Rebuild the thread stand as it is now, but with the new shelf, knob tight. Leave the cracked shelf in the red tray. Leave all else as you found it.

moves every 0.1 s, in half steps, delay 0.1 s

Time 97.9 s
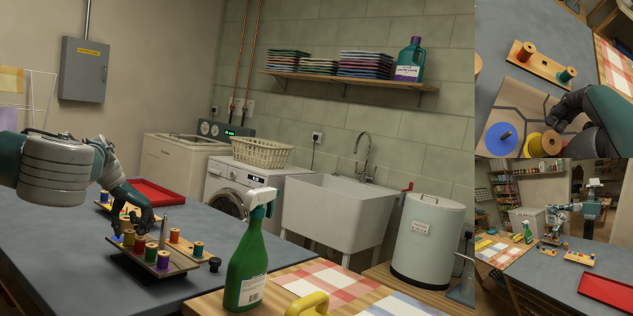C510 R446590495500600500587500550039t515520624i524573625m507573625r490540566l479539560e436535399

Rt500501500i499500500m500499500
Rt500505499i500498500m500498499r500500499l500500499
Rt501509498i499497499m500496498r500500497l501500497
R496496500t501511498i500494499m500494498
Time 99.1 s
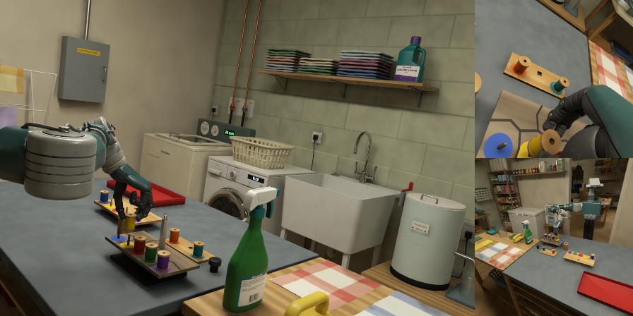C510 R444580498500600500587500550022t516529624i524565625m507566626r490540559l479540553e437532403

R451500608e521494620
R451504608e511500624
R451504606r500501499e503502618
R451508606e493500620
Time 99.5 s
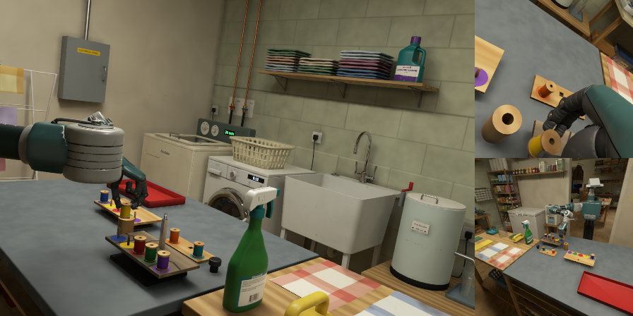C510 R436580519500600500587500550022t516529624i524565625m507566626r490541558l479541552e441530427

R451508608
R451508608
R451508606
R451508606502498500500e463506606
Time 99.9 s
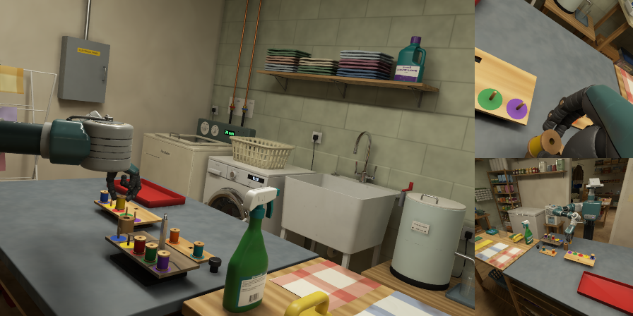C510 R426582540500600499587501550022t516529624i524565625m507566626r490542557l479541552e438531451

R453506608t500507498l500501500e455502602
R453508608t500508498i499497499r499501499l500501499e447506604
R453508606t500509498m499494498e439510600
R453506602e434506592
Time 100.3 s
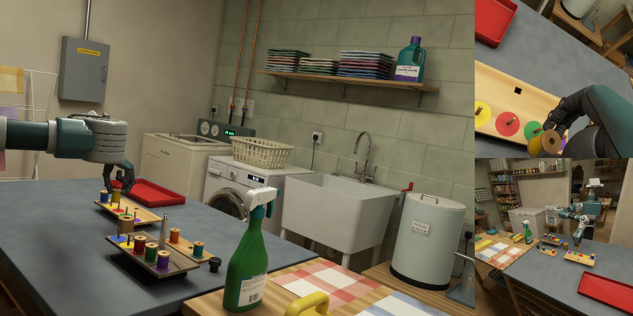C510 R417584562499600499586501550022t516529624i524565625m507566626r490542557l478541552e429532473

R460506584r500501499
R470504562
R484502532
Rt499505498i500498499m500496498
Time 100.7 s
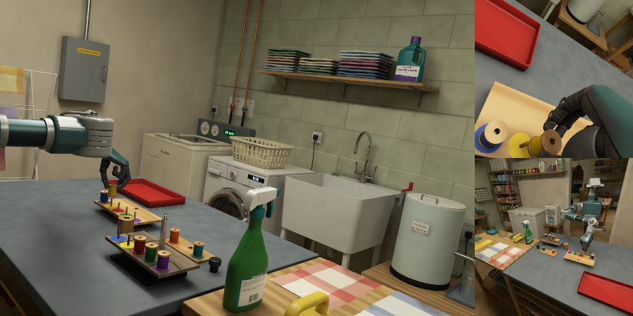C510 R409585579499600499586501550021t516529624i523565625m506565626r490543556l478542551e417533488

hold
Rr500499501
Ri500499500
R500502500
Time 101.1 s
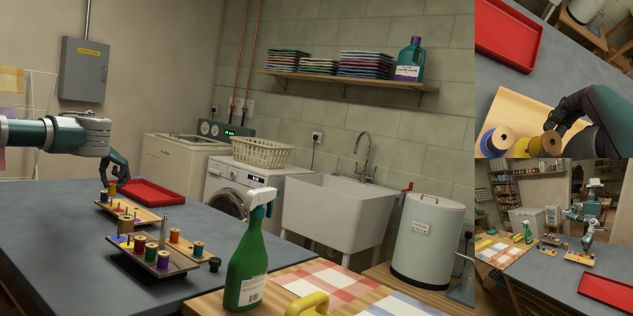C510 R408585581499600500586501550022t515528624i524565625m506565625r490543556l478542551e416533489

R502506500
R502508500
R500510498
R500510498
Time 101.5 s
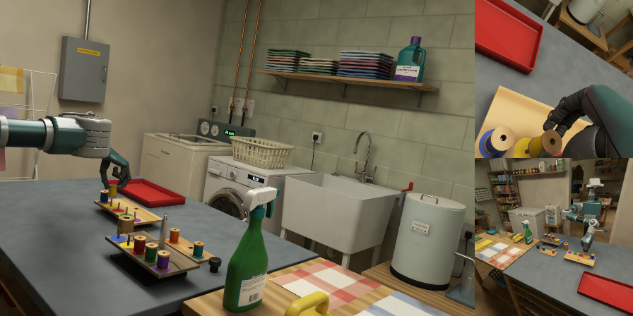C510 R409586581499600500586501550022t515528624i524565625m506565625r490542557l478542551e416534489

R498512498
R498512500
R498512500
R498510500
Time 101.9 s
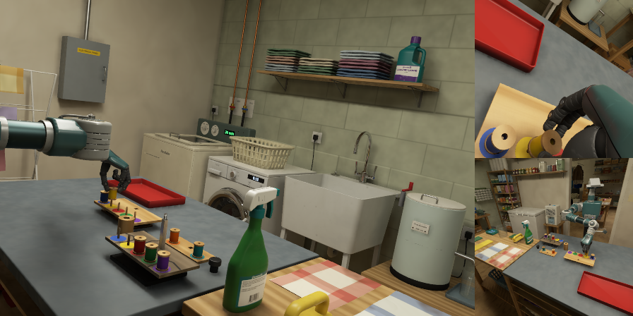C510 R409588581499600500586501550022t515528624i524565625m506565625r490542557l478542551e416535489

R498510498
R498512498
R498512498
R498510500
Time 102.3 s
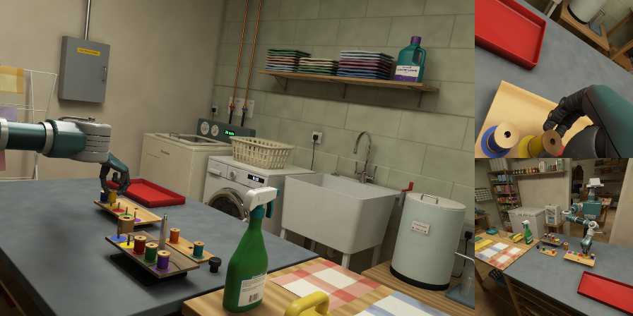C510 R409591581499600500586501550022t515528624i524565625m506565625r490542557l478542551e416537489

R498510500
R498512500
R498512500
R498510498
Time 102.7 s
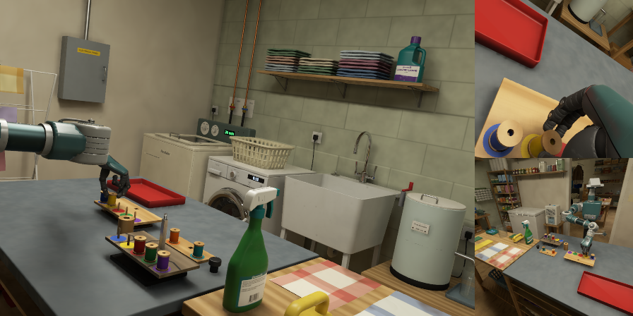C510 R409593581499600500586501550022t515528624i524565625m506565625r490542557l478542551e416538489

R498504498
hold
hold
Rt500503500m500498500
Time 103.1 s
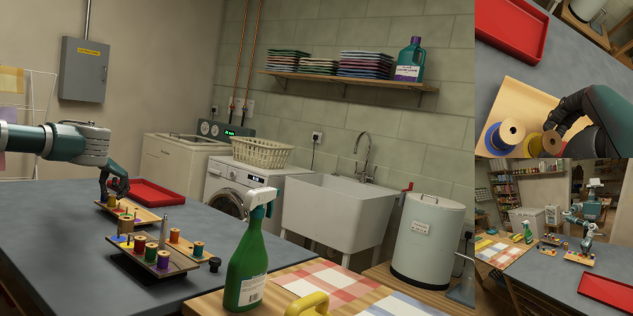C510 R409595581499600500586501550022t515528624i524565625m506565625r490542557l478542551e416539489

Rt500501500i500499500m500499500
Rt500499500i500501500m500501500
Rt500499500i500502500m500502500
Rt500498500i500503500m500503500
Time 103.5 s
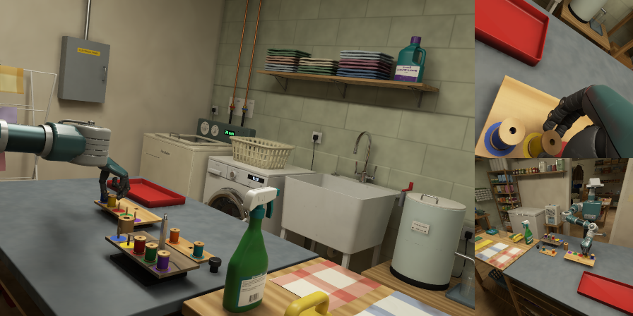C510 R409595581499600500586501550024t515527624i524565625m506566625r490542557l478542551e416539489

Rt500497500i500504500m500503500
Rt500494500i500507500m500506500r500498503l500499501
Rm500506500r500499504l501497503
Rt500496500i500504500l501498505
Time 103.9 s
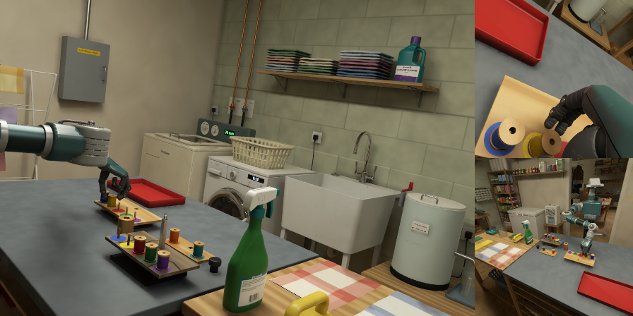C510 R409595581499600500586501550034t515523624i524571625m506571625r490541559l478541552e416539489

Rr500500502l500499503
R498490500r500500502l500500502
R498474500r500500502l500500502e498480506
R500450494r500500502
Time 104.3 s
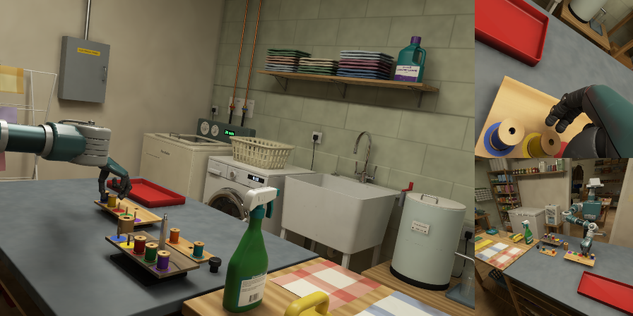C510 R409594581499600500586501550039t515520624i524574625m506574625r490541562l478539556e416539489

R504426482r500500502l501500502
R516418460r500500502
R532426434r500500502l500500502
R542448414e558470424
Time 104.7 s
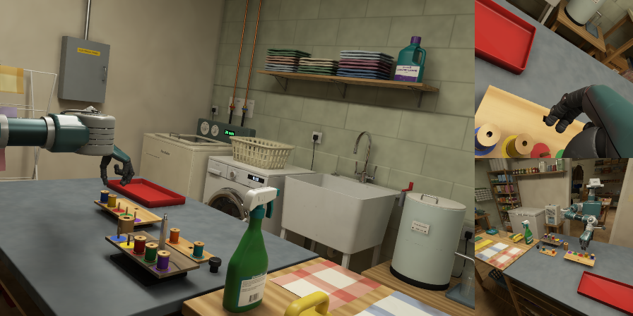C510 R412580576500600500586500550039t515520624i524574625m506574625r490541565l479539558e419531486

R548466404r500499501l500500501
R549482400
R549494398498500500500
R549498398
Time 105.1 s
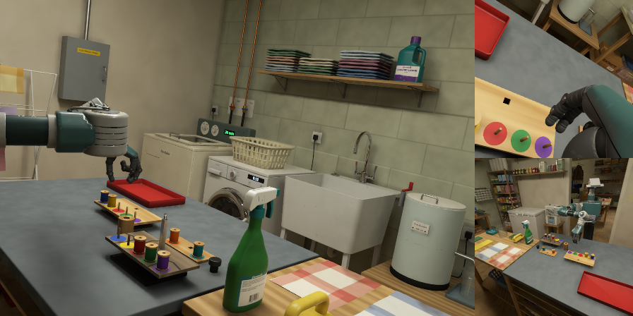C510 R422573557500600501586500550039t515520624i524574625m506574625r490540566l478539560e431527468

R547498400e535500398
R547498400e529498392
R547498400e521498392
R549500400
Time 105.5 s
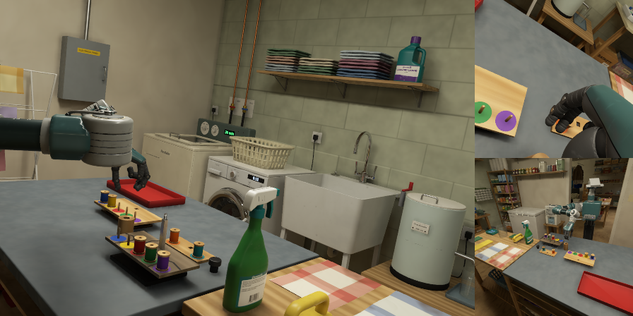C510 R433573536500600500586500550039t515520624i524574625m506574625r490540566l478539560e439528447

R549500400
R549500400
R547500400
R547498400e483500388
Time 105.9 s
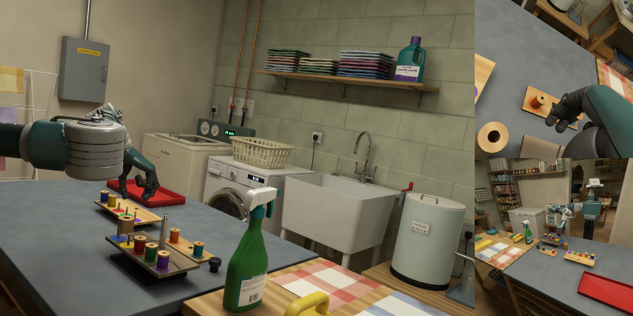C510 R443573516500600500586500550039t515520624i524574625m506574625r490540566l478539560e441529424

R547498400
R549500400500502498500
R549506400
R547516402
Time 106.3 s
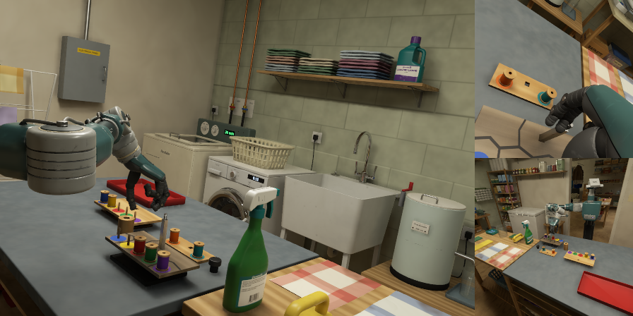C510 R453573498500600500587500550039t515520624i524574625m506574625r490540566l478539560e437530402

R546528406
R536536426
R522542454
R508534480
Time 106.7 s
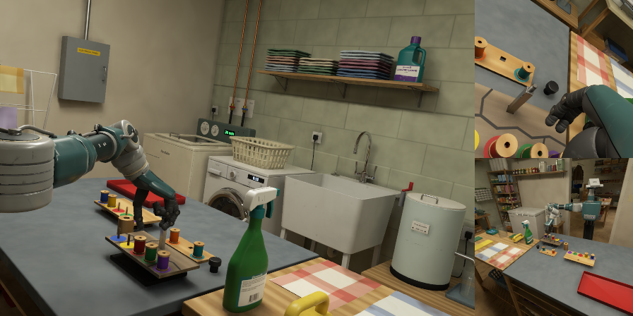C510 R463579478500600500587499550039t515520624i524574625m506574625r490540566l478539560e428533384

R502518494
R500502498
hold
hold
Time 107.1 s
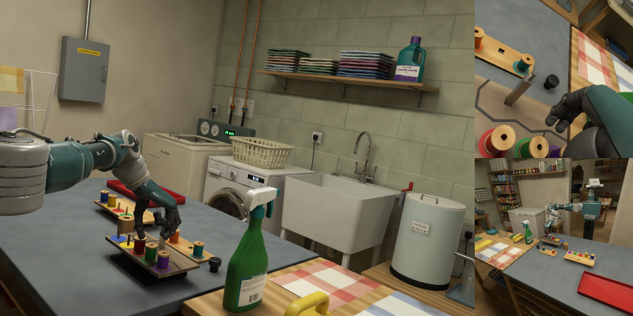C510 R464583477501600500587500550039t515520624i524574625m506574625r490540566l478539560e427534382

R496516500
R494534502500500502500
R494540500
R496530500
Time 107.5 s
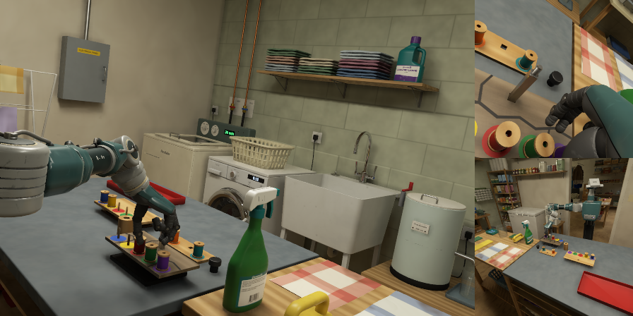C510 R463587477500600500587500550039t515520624i524574625m506574625r490540566l478539560e427534382

R496516500
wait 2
R498498500
hold
Rt500505500i500495500m501494500
Rt500511500i500490500m501489500
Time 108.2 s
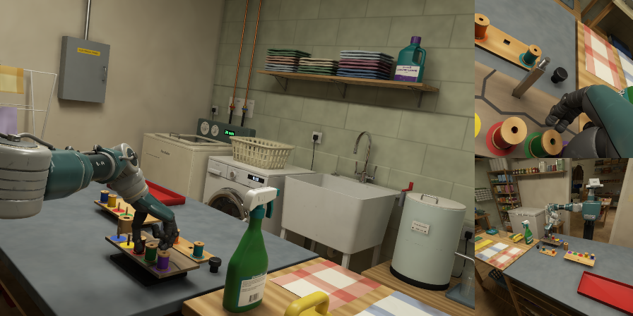C510 R463591477500600500587500550039t515520624i524574625m506574625r490540566l478539560e427535382

Rt500511500i500489500m500488500
Rt500502500i500499500m500499500
Rt500505498i499499499m500498498r500500498l500500498
Rt501509498i499498499m500497498r500500497l501500497
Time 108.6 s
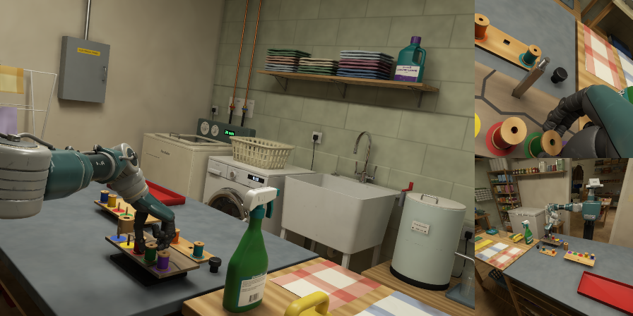C510 R463591477500600500587500550023t515527625i524565625m506566626r490540566l478539560e427535382

R498492500t501508498r500500497
R498480500i500497499m499495498r500500497l501501497
R496466500t500504499i500497500m500495499r500500497e500490498
R496454500r500500497l500500498e498488498
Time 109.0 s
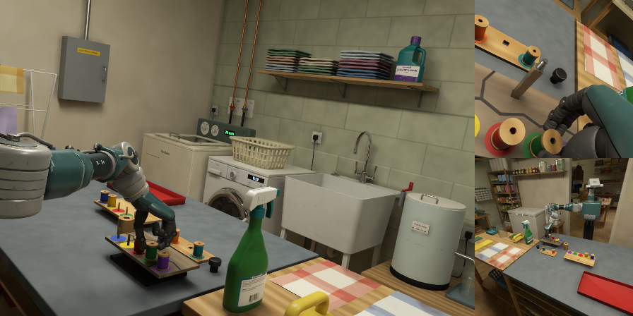C510 R464589477500600500587500550022t516529624i523565625m506566625r490540562l479539556e427535382

R494444508i500498500m500496499r500500497l500500498e504488504
R488436522t499505499r500501498e510490518
R478438548e524490544
R466448576m500497499r500501499l500501499e536484568
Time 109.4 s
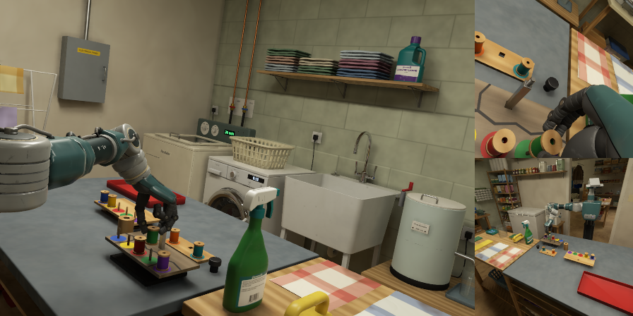C510 R463579478500600500587500549022t515528624i524564625m506565625r490540559l479540554e428532383

R458464596
R453478604
R451490606t500506499m500496499r499501499
R453496606
